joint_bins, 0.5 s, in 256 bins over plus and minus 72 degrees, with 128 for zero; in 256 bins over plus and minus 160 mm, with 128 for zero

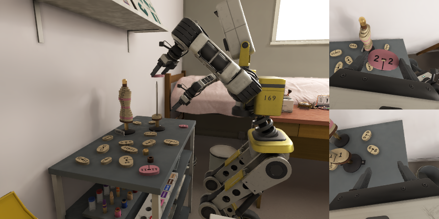R joints 106 74 -122 137 -143 54 73, 438 -240 93, 70 12 -71, 17 -99 0, 74. L joints 133 21 -101 105 -92 67 71, 471 -17 335, 67 -22 -71, -32 -95 0, 85. Torso joints 285. Base. Camera 128 1033 391, 27 -93 -23, -96 -28 0

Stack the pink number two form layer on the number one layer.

128 128 128 128 128 128 128 171 127 99 123 104 127 142 154 195 128 128 128 128
